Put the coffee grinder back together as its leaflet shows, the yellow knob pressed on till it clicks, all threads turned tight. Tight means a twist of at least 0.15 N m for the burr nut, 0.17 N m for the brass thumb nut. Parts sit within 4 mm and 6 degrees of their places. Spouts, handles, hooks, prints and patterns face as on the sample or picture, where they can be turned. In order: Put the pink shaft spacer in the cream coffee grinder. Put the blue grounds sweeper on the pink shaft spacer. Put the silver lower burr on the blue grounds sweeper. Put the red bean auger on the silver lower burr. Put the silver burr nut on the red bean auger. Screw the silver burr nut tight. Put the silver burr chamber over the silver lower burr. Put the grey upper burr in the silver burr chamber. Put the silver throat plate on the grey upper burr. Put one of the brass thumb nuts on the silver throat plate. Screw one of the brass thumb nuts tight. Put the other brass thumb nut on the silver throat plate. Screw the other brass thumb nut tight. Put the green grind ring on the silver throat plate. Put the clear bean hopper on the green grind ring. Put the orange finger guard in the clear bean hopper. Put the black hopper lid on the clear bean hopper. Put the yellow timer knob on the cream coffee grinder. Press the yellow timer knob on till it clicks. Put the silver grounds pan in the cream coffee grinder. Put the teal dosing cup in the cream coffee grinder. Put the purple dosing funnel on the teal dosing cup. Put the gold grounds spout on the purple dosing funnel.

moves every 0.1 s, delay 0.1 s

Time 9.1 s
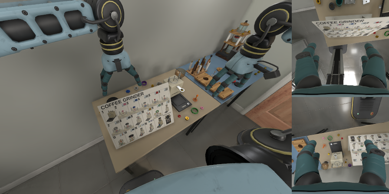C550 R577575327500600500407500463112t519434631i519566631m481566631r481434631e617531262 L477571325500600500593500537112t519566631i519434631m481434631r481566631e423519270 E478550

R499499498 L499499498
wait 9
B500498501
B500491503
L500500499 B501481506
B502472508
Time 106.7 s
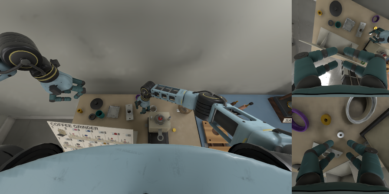C562 R492680322480597484561500421031t519477631i519524631m481523631r481477631e560595290 L425600304500600500594500534011t519514609i519487609m481487609r481513609e373547249 E500562

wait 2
R500502499
R500506498
R499513497
R498519496
R498521496
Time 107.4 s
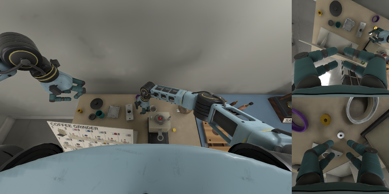C562 R492682322479597484561500421031t519477631i519524631m481523631r481477631e557596289 L425600304500600500594500534011t519514609i519487609m481487609r481513609e373547249 E500562

R499520496
R500517498
R501514498
R501510499
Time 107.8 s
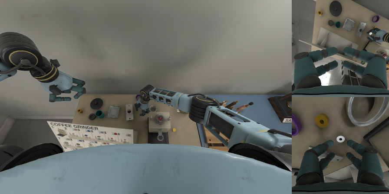C562 R491688321480597484561500421031t519477631i519524631m481523631r481477631e554597288 L425600304500600500594500534011t519514609i519487609m481487609r481513609e373547249 E500562

R501506499
hold
hold
hold
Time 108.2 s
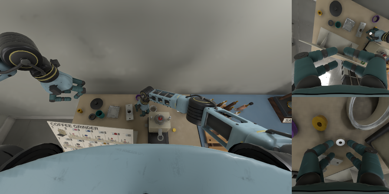C562 R491691321480597484561500421031t519477631i519524631m481523631r481477631e552597287 L425600304500600500594500534011t519514609i519487609m481487609r481513609e373547249 E500562

hold
Rt500512500i500487500m500488500r500512500
hold
Rt500503499i500495499m500495499r500505499
Rt500505497i500491496m500493497r500507497
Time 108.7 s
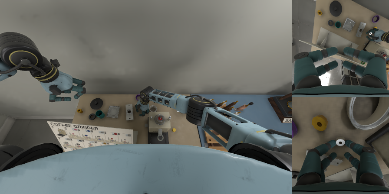C562 R491691321480597484561500421017t519484632i519517632m481516632r481485631e552597287 L425600304500600500594500534011t519514609i519487609m481487609r481513609e373547249 E500562

Rt500508496i500486494m500490495r500510495
Rt500509497m500490496
Rt500509497i500486495m500493497r500507497
hold
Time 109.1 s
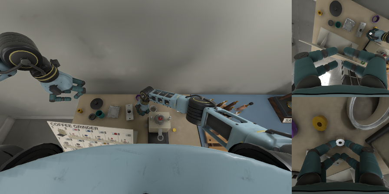C562 R491691321480597484561500421016t519484631i519516631m481507628r481493628e552597287 L425600304500600500594500534011t519514609i519487609m481487609r481513609e373547249 E500562

hold
R501497499
R501492499
R501484499
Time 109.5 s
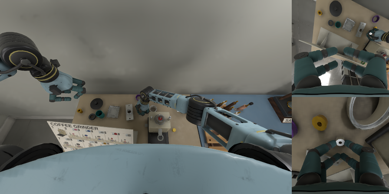C562 R491691321480597484561500421016t519484631i519516631m481507628r481494627e552597287 L425600304500600500594500534011t519514609i519487609m481487609r481513609e373547249 E500562

R501472499
R502459499
R502446499500498501500
R503437498500495501500
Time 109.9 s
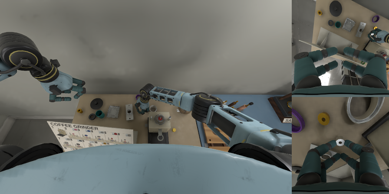C562 R491682321480597485561500421016t519484631i519516631m481507628r481494627e557596289 L425600304500600500594500534011t519514609i519487609m481487609r481513609e373547249 E500562

R505435496500488500500
R508438494500478500500
R511445492500467500500
R515455491500458500500
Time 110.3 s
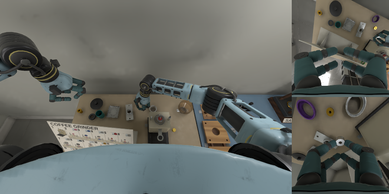C562 R492663320481597483571501430016t519484631i519516631m481507628r481494627e566590293 L425600304500600500594500534011t519514609i519487609m481487609r481513609e373547249 E500562

R516463489499451499500
R517468488499447499500
R517470488499446499500
R518471488499445500500
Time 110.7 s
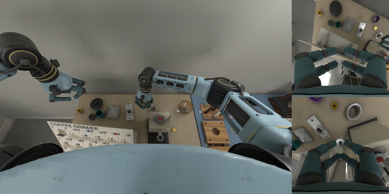C562 R497651317493597476596501472016t519484630i519516631m481507628r481494627e569583297 L425600304500600500594500534011t519514609i519487609m481487609r481513609e373547249 E500562

R518472488499445500500
R518473487499445500500
R518474487500445499500
R518476487500446499500
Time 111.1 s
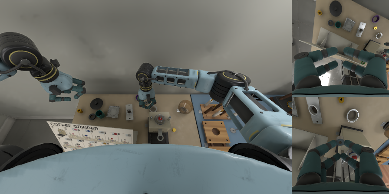C562 R502643313507597476596501529016t519484630i519516631m481507628r481494627e570577300 L425600304500600500594500534011t519514609i519487609m481487609r481513609e373547249 E500562

R518479487500446499500e503486505
R518481487500446499500
R518484487500446499500
R518485487500446499500
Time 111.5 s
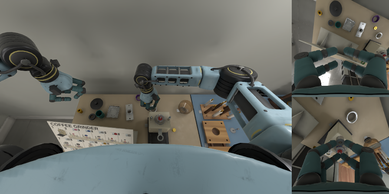C562 R508636310519597485564499577016t519484630i519516631m481507628r481494627e571573302 L425600304500600500594500534011t519514609i519487609m481487609r481513609e373547249 E500562

R518488487499446499500
R518489487499446499500
R518493486499446499500
R519496486500446499500
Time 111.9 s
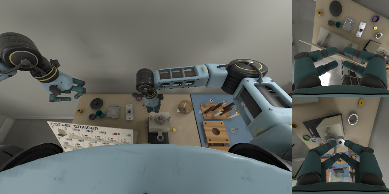C562 R513633307525597498511499599016t519484630i519516631m481507628r481494627e574568303 L425600304500600500594500534011t519514609i519487609m481487609r481513609e373547249 E500562

R519499486500446500500
R519502486500447500500
R518503487500449499500
R516504488500454499500
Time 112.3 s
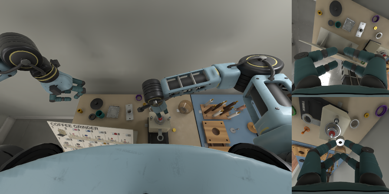C562 R519633303522597512456499590015t519484630i519516631m481507628r481494627e580563303 L425600304500600500594500534011t519514609i519487609m481487609r481513609e373547249 E500562

R514505490500462499500
R510505493500472500500
R507504495500482500500
R504502497t500506498i500488495m500498499r500501499
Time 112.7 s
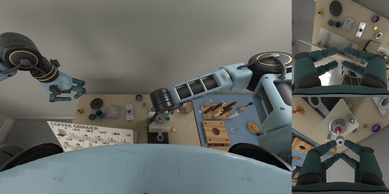C562 R522634301516596521424499565015t519484630i519516631m481507628r481494627e585560301 L425600305500600500594500534011t519514609i519487609m481487609r481513609e373547249 E500562

Rt500504499i500492497m500502501r500498501
Rt500503500i500493498m500503502r500496502
hold
Rt500504499i500494498r500498501
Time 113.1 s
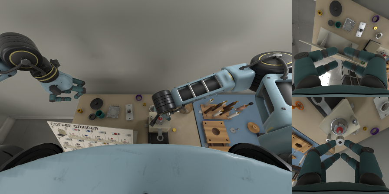C562 R523635300515596521421499561017t519483631i519516631m481509629r481491629e587560301 L425600304500600500594500534011t519514609i519487609m481487609r481513609e373547249 E500562

Rm500501500
hold
hold
R501502499499500500500
R502504499
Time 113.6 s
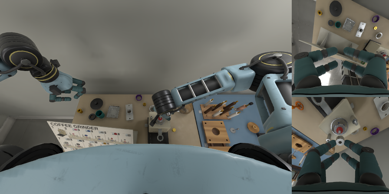C562 R523635300515596521421499561017t519483631i519516631m481510629r481490629e587560301 L425600304500600500594500534011t519514609i519487609m481487609r481513609e373547249 E500562

R502509499498500500500
R503513500
R502516500498500501500
R502516499
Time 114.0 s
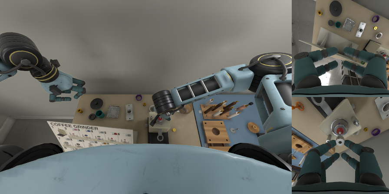C562 R523637300515597520421500561017t519483631i519516631m481510629r481490629e587560301 L425600304500600500594500534011t519514609i519487609m481487609r481513609e373547249 E500562

R501512499
R501508499
hold
hold
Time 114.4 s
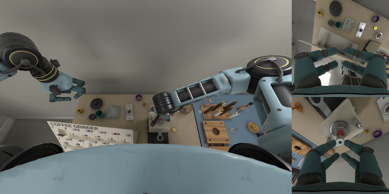C562 R523641300515597519421500561017t519483631i519516631m481510629r481490629e587562300 L425600304500600500594500534011t519514609i519487609m481487609r481513609e373547249 E500562

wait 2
R501500499
R501501499
R501503499
R501504499
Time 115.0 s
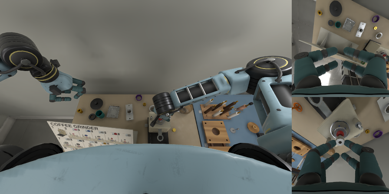C562 R523642300515597519421500561017t519483631i519516631m481510629r481490629e587563300 L425600304500600500594500534011t519514609i519487609m481487609r481513609e373547249 E500562

R501505499
R501506498
R500505498
R500504498
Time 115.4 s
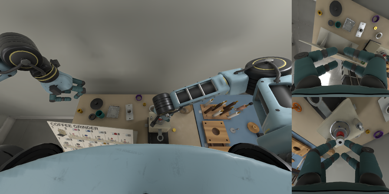C562 R524643300515597518421501561017t519483631i519516631m481510629r481490629e586563300 L425600304500600500594500534011t519514609i519487609m481487609r481513609e373547249 E500562

R501503499
R501502499
hold
hold
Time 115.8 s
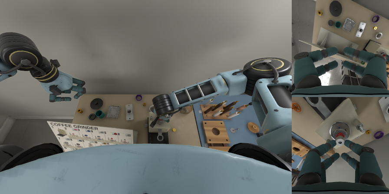C562 R523645300515597519421500561017t519483631i519516631m481510629r481490629e586564300 L425600304500600500594500534011t519514609i519487609m481487609r481513609e373547249 E500562

R501499497502512498500t500505499i500493498m500499500r500501500
R502499496504525496500t500505498i500492497
R502499493506544493500
R502499492507559490500t500506498i500490497m500498499r500503499
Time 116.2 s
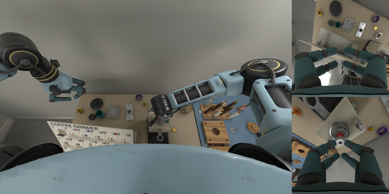C562 R524644300520596518430501572016t518484631i519516631m481509629r481491629e585565300 L425600304500600500594500534011t519514609i519487609m481487609r481513609e373547249 E500562

R501498490506570489500t500507497i500489496m500496498r500504498
R500498490503575489500t500509497i500487495m500495497r500505497e479520500
R498499490501577491500t500510496i500486494m500494497r500505497e489516498
R497499491500578495500t500511496i500485494m500494497r500506497
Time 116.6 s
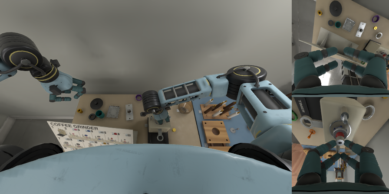C562 R525644297539592497505501600016t518484631i519515631m481507628r481494628e577573301 L425600305500600500594500534011t519514609i519487609m481487609r481513609e373547249 E500562

R497500492502578501500i500484493m500493497r500506497
R497500492506578507500t501511496
R496501493509578509500
R494501494511579508500
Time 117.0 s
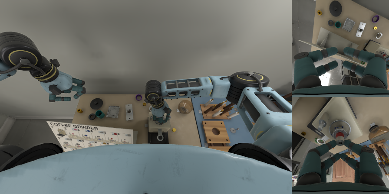C562 R523644294527593476569499572015t518484631i519516631m481506627r481494627e581576298 L425600305500600500594500534011t519514609i519487609m481487609r481513609e373547249 E500562

R493501496509579505500
R492500499505580502500
R492499502498579502500
R493499505493579503500
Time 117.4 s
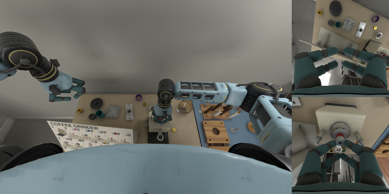C562 R520644292496596473599500487015t518484631i519515631m481506627r481494627e595579289 L425600305500600500594500534011t519514609i519487609m481487609r481513609e373547249 E500562

R495498507489579507500
R497498508488578509500
R499498509492578508500
R500499509496578505500
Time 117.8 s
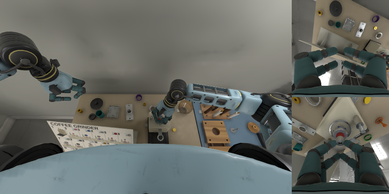C562 R518644294471592476565501424015t518484631i519515631m481506627r481494627e603581281 L425600305500600500594500534011t519514609i519487609m481487609r481513609e373547249 E500562

R502499508499579503500
R503499508500580502500
R505499507500579500500
R505499507499577498500e493523483
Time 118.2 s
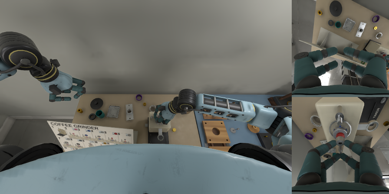C562 R517644297460592504488500401016t518484631i519516631m481506627r481494627e611582270 L425600305500600500594500534011t519514609i519487609m481487609r481513609e373547249 E500562

R506499506498567496500e483526493
R505499505497555495500
R504500502497536496500
R503499501498520497500
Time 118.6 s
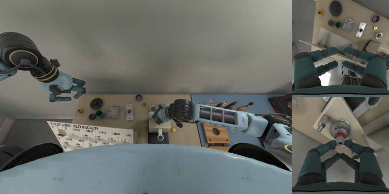C562 R518644300475593525428499430016t518485631i519516631m481506627r481494627e607590266 L425600305500600500594500534011t519514609i519487609m481487609r481513609e373547249 E500562

R503499499
hold
hold
hold
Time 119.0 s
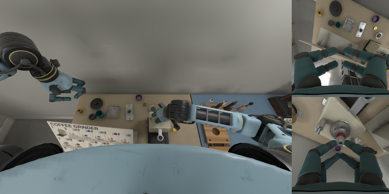C562 R518644300479594527420500439015t518485631i519516631m481506627r481494627e604593266 L425600304500600500594500534011t519514609i519487609m481487609r481513609e373547249 E500562

R501499499500500500500
hold
hold
hold
R501500499500500500500
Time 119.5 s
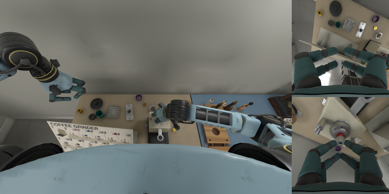C562 R518644300479594527420499440015t519485631i519516631m481506627r481494627e603593267 L425600304500600500594500534011t519514609i519487609m481487609r481513609e373547249 E500562

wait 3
Rm500494497r500505497
Rm500495497r500504497
Rr500505497
hold
Rm500496497r500504497
Rt500506498i500490497m500498499r500502499
Rt500501500i500499500m500501500r500499500
Rt500498500i500502500m500503501r500497501
Rt500496500i500504500m500505501r500495501
Rm500504500
Rr500497500
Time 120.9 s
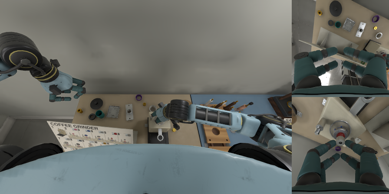C562 R518644300479594526420499440020t519482631i519519631m481509627r481491627e603593267 L425600305500600500594500534011t519514609i519487609m481487609r481513609e373547249 E500562

Rm500506502r500495502
Rt500499500m500508503r500493502
R501499499500499500500r500494503
R501497498500496500500m500505502r500495502
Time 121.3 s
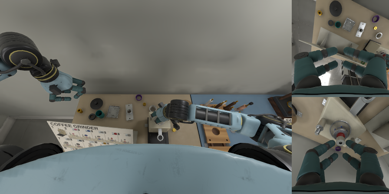C562 R518644300479594526420499440024t519480631i519521631m481515629r481485629e603593267 L425600305500600500594500534011t519514609i519487609m481487609r481513609e373547249 E500562

R501495497501486501500m500503501
R500494495503468503500
R499494493503449504500
R499495492503435505500m500501500r500499500
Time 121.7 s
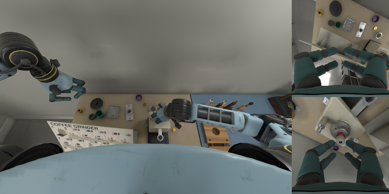C562 R518643300476594524428499430025t519480631i519521631m481519631r481481631e605591267 L425600305500600500594500534011t519514609i519487609m481487609r481513609e373547249 E500562

R499496492502426505500
R500498492501422506500
R501498493501420504500
R502498493501420501500
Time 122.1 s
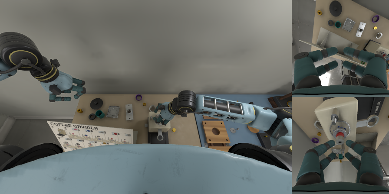C562 R517643296461592498503499400025t519480631i519521631m481520631r481480631e609582272 L425600305500600500594500534011t519514609i519487609m481487609r481513609e373547249 E500562

R502499492504420497500e473494539
R503499492507420493500
R505500492510420492500
R507500494510420494500
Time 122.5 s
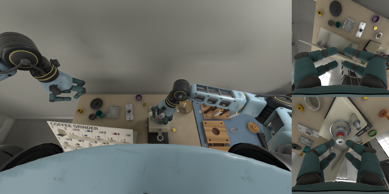C562 R518643294473593476570501428025t519480631i519521631m481520631r481480631e603581280 L425600305500600500594500534011t519514609i519487609m481487609r481513609e373547249 E500562

R509500496507420497500
R510499499501419498500
R510499502495419497500
R508498504490420494500
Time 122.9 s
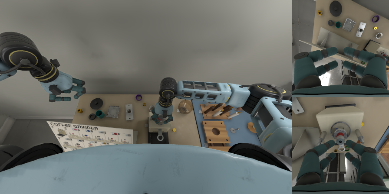C562 R521643293501596473600500505025t519480631i519521631m481520631r481480631e594579290 L425600304500600500594500534011t519514609i519487609m481487609r481513609e373547249 E500562

R506497506489421492500
R504497506491421492500
R503498506495421494500
R503499506498420496500
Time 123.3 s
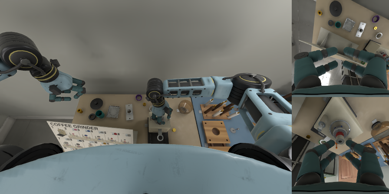C562 R523642294530593477562499579025t519480631i519521631m481520631r481480631e581576298 L425600304500600500594500534011t519514609i519487609m481487609r481513609e373547249 E500562

R502499506500420498500
R501499506500420499500
R499500507499422502500
R498503507496426506500
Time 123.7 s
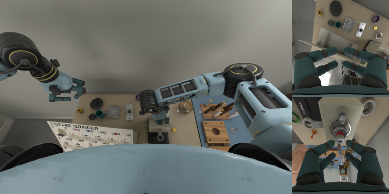C562 R524642297540591508482500598025t519480631i519521631m481520631r481480631e575570302 L425600304500600500594500534011t519514609i519487609m481487609r481513609e373547249 E500562

R499505505494437507500
R499506503494455506500
R500506501496473504500
hold
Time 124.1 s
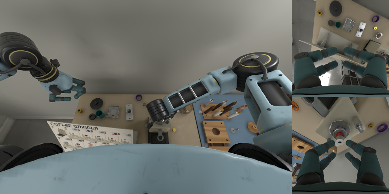C562 R523644300520594527420500560025t519480631i519521631m481520631r481480631e580561303 L425600305500600500594500534011t519514609i519487609m481487609r481513609e373547249 E500562

R500502499
hold
hold
hold
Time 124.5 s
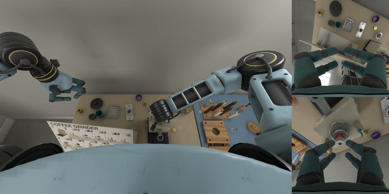C562 R523645300517595527416500554025t519480631i519521631m481520631r481480631e581561303 L425600305500600500594500534011t519514609i519487609m481487609r481513609e373547249 E500562

Rt500504500i500495500m500496500r500504500
Rt500510500m500490500r500510500
Rt500505500i500495500m500494500r500504500
Rt500499500m500496500r500505500
Rt500503498i500496498r500502499
